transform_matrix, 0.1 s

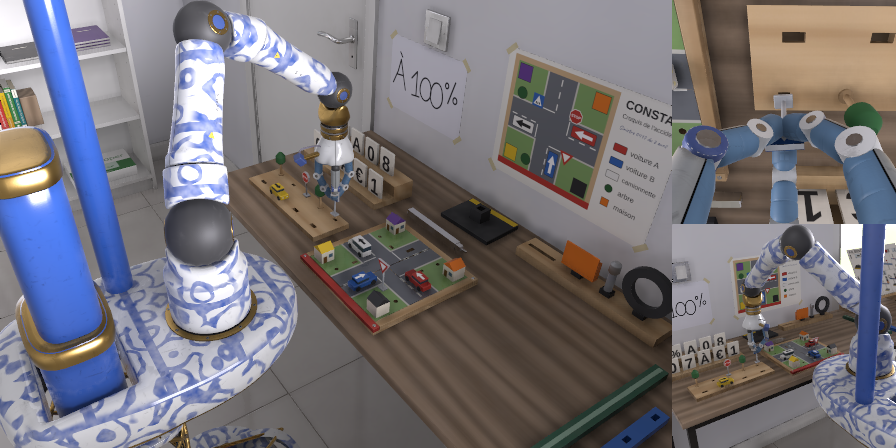R 453 220 91, 0 0 -100, 47 88 0, 1, tips 0 -8 146, 6 2 146, -10 6 147. Base. Camera -178 -778 827, 44 69 -57, 84 -54 0
matrix: -0.885 0.466 -0.002 0.453 0.466 0.885 0.004 0.220 0.003 0.003 -1.000 0.091; gripper: 0.001; thumb: 0.000 -0.008 0.146; index: 0.006 0.002 0.146; middle: -0.010 0.006 0.147
base: 0.000 0.000 0.000

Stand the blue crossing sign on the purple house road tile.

matrix: -0.881 0.474 0.007 0.459 0.474 0.881 0.003 0.199 -0.005 0.006 -1.000 0.098; gripper: 0.000; thumb: 0.000 0.004 0.140; index: -0.008 -0.003 0.137; middle: 0.008 -0.005 0.135
